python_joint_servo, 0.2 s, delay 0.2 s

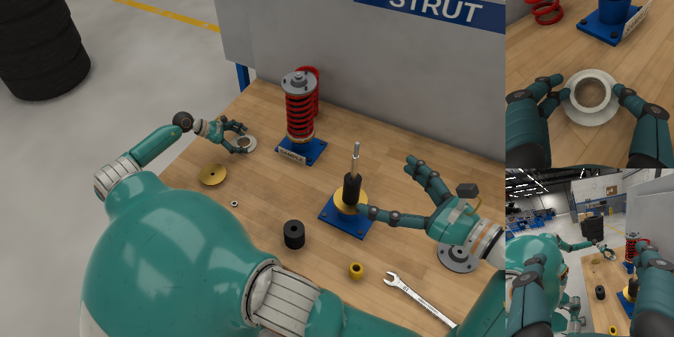R joints 43 59 54 115 -37 91 -100, 317 -295 486, 11 99 -7, 99 -12 -12, 126, tips 0 -75 146, 12 74 147, -12 74 147. L joints 24 50 6 99 -100 54 -139, 551 334 27, 60 -52 -61, -72 -68 -13, 67, tips 0 44 146, 12 -46 147, -12 -36 148. Torso joints 381. Base. Camera -118 -428 1076, 43 47 -77, 63 -76 -12
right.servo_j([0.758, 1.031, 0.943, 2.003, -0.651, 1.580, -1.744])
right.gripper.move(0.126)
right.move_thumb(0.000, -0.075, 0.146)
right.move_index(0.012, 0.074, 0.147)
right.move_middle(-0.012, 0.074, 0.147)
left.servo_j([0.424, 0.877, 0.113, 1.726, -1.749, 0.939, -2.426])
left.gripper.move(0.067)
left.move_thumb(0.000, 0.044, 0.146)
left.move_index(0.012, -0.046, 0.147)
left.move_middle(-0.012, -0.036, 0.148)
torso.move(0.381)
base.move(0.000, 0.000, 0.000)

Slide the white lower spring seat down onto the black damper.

right.servo_j([0.759, 1.031, 0.942, 2.003, -0.651, 1.579, -1.744])
left.servo_j([0.424, 0.875, 0.111, 1.723, -1.749, 0.937, -2.431])
left.gripper.move(0.052)
left.move_thumb(0.000, 0.017, 0.141)
left.move_index(0.012, -0.047, 0.147)
left.move_middle(-0.012, -0.013, 0.144)
